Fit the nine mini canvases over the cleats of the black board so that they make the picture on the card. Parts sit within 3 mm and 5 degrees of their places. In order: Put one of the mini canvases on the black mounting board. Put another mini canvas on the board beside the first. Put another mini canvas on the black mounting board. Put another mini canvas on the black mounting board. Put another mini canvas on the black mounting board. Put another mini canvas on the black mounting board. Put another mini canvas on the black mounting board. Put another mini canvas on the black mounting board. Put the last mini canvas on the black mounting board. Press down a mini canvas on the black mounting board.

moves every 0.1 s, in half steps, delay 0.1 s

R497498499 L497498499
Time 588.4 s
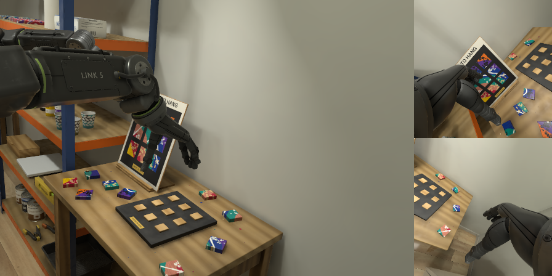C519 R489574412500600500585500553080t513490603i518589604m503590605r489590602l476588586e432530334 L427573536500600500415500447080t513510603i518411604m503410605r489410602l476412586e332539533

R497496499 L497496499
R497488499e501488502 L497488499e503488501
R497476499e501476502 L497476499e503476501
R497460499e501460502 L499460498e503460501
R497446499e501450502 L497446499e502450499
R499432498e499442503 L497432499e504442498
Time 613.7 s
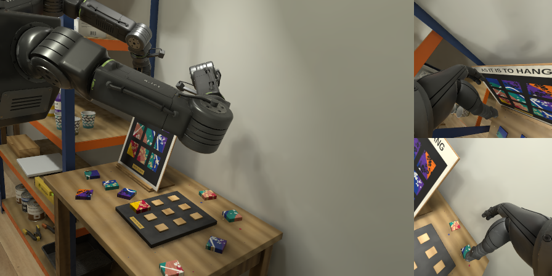C519 R512582511500600500549500587078t513494604i520583605m505585605r492533556l482532550e504552416 L450564564500600500502500400065t512500605i520422605m505422605r492466555l482467550e376498536

R501572515500520500500i500497500m500496500
R504596521500528500500t500507501i500496500m500497500
R505614522500532500500t500501500i500499500m500498500
R504624525502534499500
R504628525501536497500
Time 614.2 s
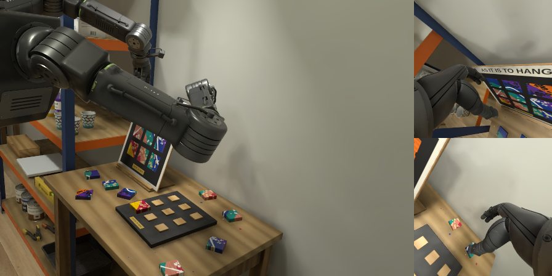C519 R513598514499600499562501579063t513502605i520578605m505579605r492533556l482532550e502559420 L450564564500600500502500400065t512500605i520422605m505422605r492466555l482467550e376498536

R504630525501536497500
R504630525501536497500
R505630527499536498500
R504630529499536498500e452560563
R507628539501534497500
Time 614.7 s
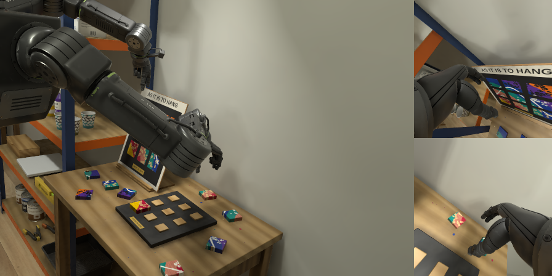C519 R515622520499600499578501562065t513501604i520579605m505579605r492533556l482532550e495572428 L450564564500600500502500400065t512500605i520422605m505422605r492466555l482467550e376498536

R510622549501532497500
R512602563501524497500
R513578574501518497500
R512552572
R511532564
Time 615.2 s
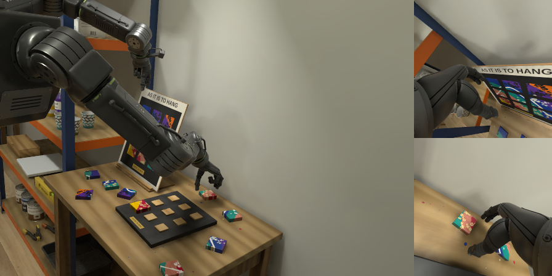C519 R517643530499600499588501548065t513501604i520579605m505579605r492533555l482532550e485580444 L450564564500600500502500400065t512500605i520422605m505422605r492466555l482467550e376498536

R506516546
R503506528
R500500513
hold
hold
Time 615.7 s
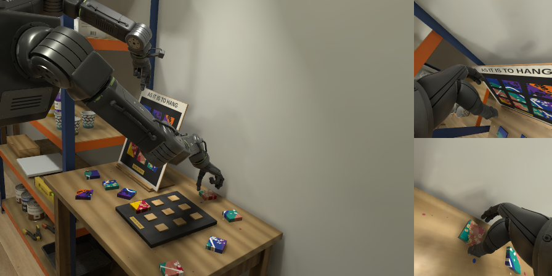C519 R519647538500600500589500546065t513501604i520579605m505579605r492533555l482532550e480580456 L450564564500600500502500400065t512500605i520422605m505422605r492466555l482467550e376498536

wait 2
R497506499
R497514499
R497522499
R497528499t500503500i500497500m500497500
R497528499t500509500i500492500m500492500
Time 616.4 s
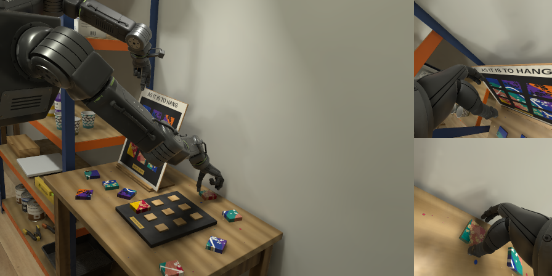C519 R519648538500600500589500546065t513501604i520579605m505579605r492533555l482532550e479580457 L450564564500600500502500400065t512500605i520422605m505422605r492466555l482467550e376498536

R499524498t500512500i500488500m500488500
R499514498t500503500i500499500m500499500
R497506499t500507500i500497500m500497500r500500499l501501499
Rt500513499i500495500m500495499r500500497l501500498
R496498497500500500500t501516498i500492499m500492498l501500498
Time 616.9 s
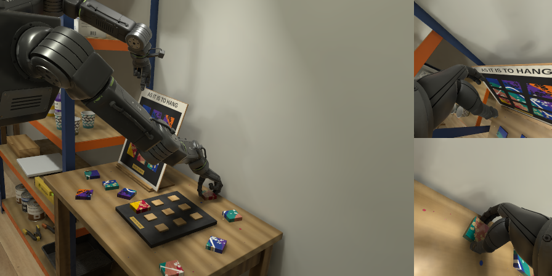C519 R519653538500600500589500546050t513509605i520571605m505572605r492533555l482533550e477580460 L450564564500600500502500400065t512500605i520422605m505422605r492466555l482467550e376498536

Rl500500498
Rt501515498i499491499m500492499r500500498l501500498
Rr500500498
Rr500500498l500500498
Rr500500498l500500498
R498484496
R496468488i500492500r500500498l500501498
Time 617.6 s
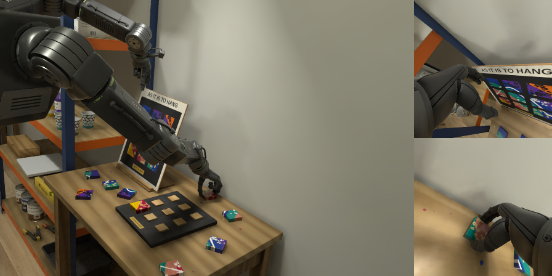C519 R519653538500600500589500546045t513511605i519569605m505569605r492533550l482533545e476580460 L450564564500600500502500400065t512500605i520422605m505422605r492466555l482467550e376498536

R490446463
R480430431500496500500e558502394
R471424409500478500500
R459430399500456500500r500501499l500501499
R452452412498432501500
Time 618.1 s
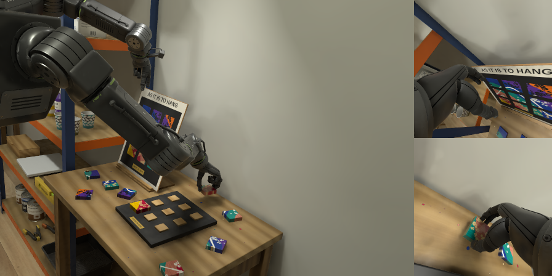C519 R517643529501600500586499550045t513511605i520569606m505569605r492533549l482534543e484581446 L450564564500600500502500400065t512500605i520422605m505422605r492466555l482467550e376498536

R450472429498416501500
R449488445499406503500
R451496453499402503500r500501499
R453498457499400503500
R453500457501400502500
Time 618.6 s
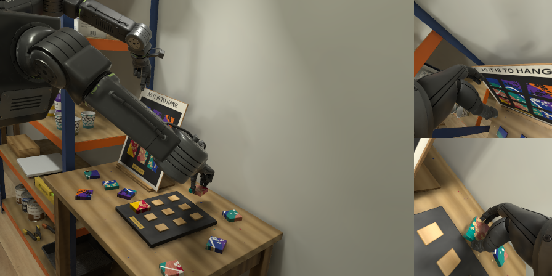C519 R508638517501600499547500588045t513511605i520569606m505569605r492534547l482535543e494574425 L450564564500600500502500400065t512500605i520422605m505422605r492466555l482467550e376498536

R454498459501400502500
R455498460501400502500r499501500
R457498459501400502500
R457498461503400501500
R456496462503400501500
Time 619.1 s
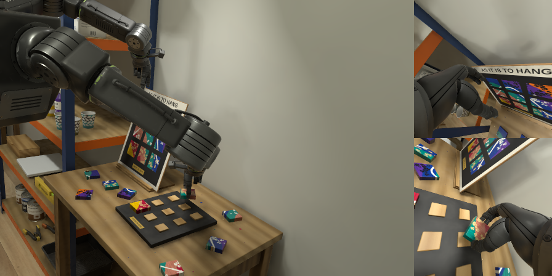C519 R500639509501600498484502599045t513511605i520569606m505569605r491535547l482535543e500564420 L450564564500600500502500400065t512500605i520422605m505422605r492466555l482467550e376498536

R453498461504400503500
R453496461502400504500
R453498461502398504500
R453498461501398502500
R453498461501398502500e497508538
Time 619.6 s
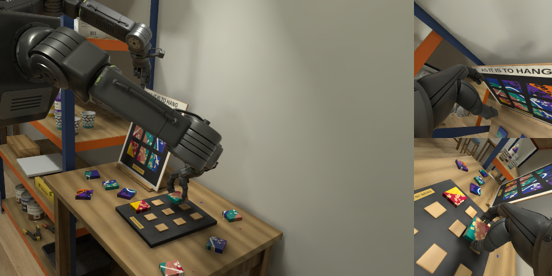C519 R492639501501600500428501569045t513511605i520569606m505569605r491536547l482535543e500564421 L450564564500600500502500400065t512500605i520422605m505422605r492466555l482467550e376498536

R453498461501398502500
R453498461498400501500
R453498461498400501500e498500548
R453500461498400501500e502488557
R456500462500400500500e506476560
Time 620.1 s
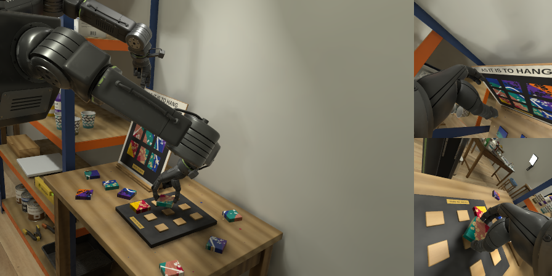C519 R483639494501600500401501511045t513511605i520569606m505569605r491536547l482535543e499565427 L450564564500600500502500400065t512500605i520422605m505422605r492466555l482467550e376498536

R456500462500402500500e508468563
R458502463500408500500t502515498i499492499r500501500e507466562
R463504467498418501500e504468561
R470510473498432501500e502474555
R478512480498448501500e498480548
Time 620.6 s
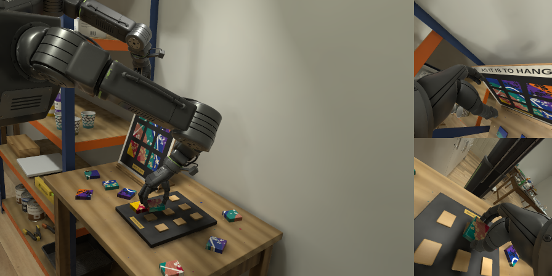C519 R475640487500600501412500452045t514511605i520569605m505569605r491536547l482535543e501559437 L450564564500600500502500400065t512500605i520422605m505422605r492466555l482467550e376498536

R485514488499466498500e497486538
R491510491e497490529
hold
R496502497
hold
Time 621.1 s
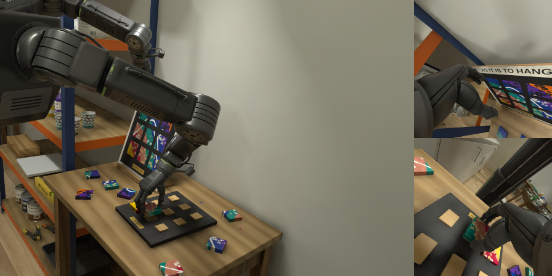C519 R473643485500600500423501437045t514511605i520569605m505569605r491536547l482535543e501556443 L450564564500600500502500400065t512500605i520422605m505422605r492466555l482467550e376498536

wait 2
R497508499
R500516500e494504514
R500524500t500516498e492506520
R498526501e491506522
R498526501500500500500e491508518
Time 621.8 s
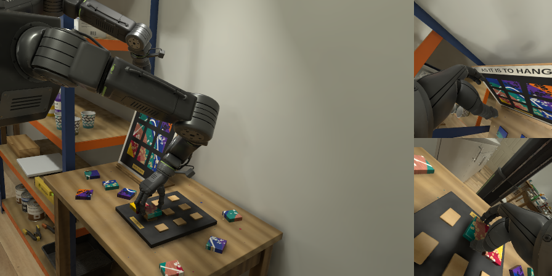C519 R473645485500600500423500437045t514511605i520569605m505569605r491536547l482535543e500557445 L450564564500600500502500400065t512500605i520422605m505422605r492466555l482467550e376498536

R497522499
R497516499
R497512499
hold
hold
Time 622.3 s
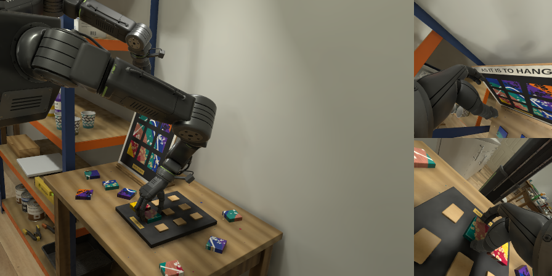C519 R474649485500600500423500437045t513511605i520569605m505569605r491536547l482535543e499558447 L450564564500600500502500400065t512500605i520422605m505422605r492466555l482467550e376498536

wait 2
Rt500508499i500496500m500496500
Rt500499500i500499500m500499500
Ri500501500m500501500
Rt500499500i500502500m500502500
Rt500499500i500503500m500503500
Rt500498500
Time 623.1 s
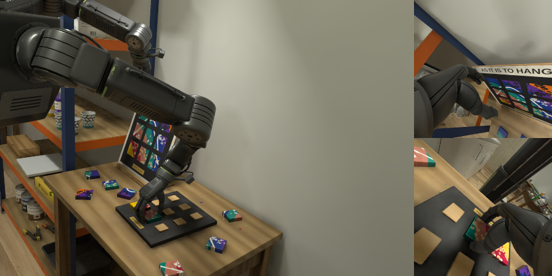C519 R474650485500600500423500437049t513509605i520571605m506571605r491536547l482535543e499558447 L450564564500600500502500400065t512500605i520422605m505422605r492466555l482467550e376498536

hold
Rt500498500i500499500m500499500r500500502l500498502
R497490499i500499500m500499500r500498505l500498504
R497478499r500499503l500499503
R508460494500506500500t499499500r500498505l500501504e516466492
R527438486500516500500r500499504l501500504e527450473
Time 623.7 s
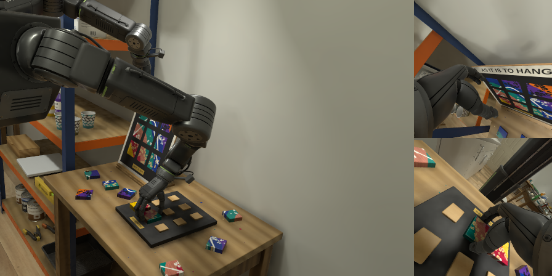C519 R474649485500600500423500437052t513507605i520572605m506572605r491535551l482533546e499558447 L450564564500600500502500400065t512500605i520422605m505422605r492466555l482467550e376498536

R554438474500530500500e532446452
R582454462500546500500
R603478451500558500500t500494500i500506500m500506500r500500501
R617494447500566500500i500507500m500507500
R623504446500570500500
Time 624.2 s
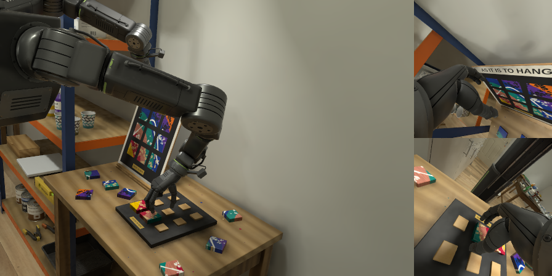C519 R484640481500600500412500453055t512505605i520573605m506573605r491534555l482533550e504550437 L450564564500600500502500400065t512500605i520422605m505422605r492466555l482467550e376498536

R623506446500570500500
R623508446500570500500e502502452
R622508444500568500500t500499500e500504464
R617510447499566498500e498510479
R608516451499560498500
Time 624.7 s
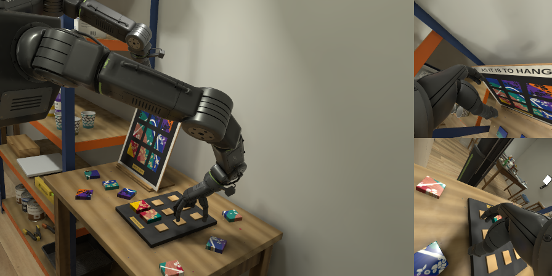C519 R507641471499600500400499497065t512500605i520578605m506579605r492534555l482533550e506549425 L450564564500600500502500400065t512500605i520422605m505422605r492466555l482467550e376498536

R588520461501550497500
R564528472501536497500
R540528482501524497500
R520522490
R506512495
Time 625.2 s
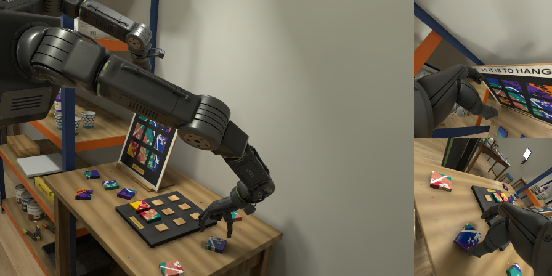C519 R524645464499600500404499529066t512500605i520578605m506579605r492534555l482533550e504554424 L450564564500600500502500400065t512500605i520422605m505422605r492466555l482467550e376498537

hold
hold
hold
hold
R497506499
R496514497
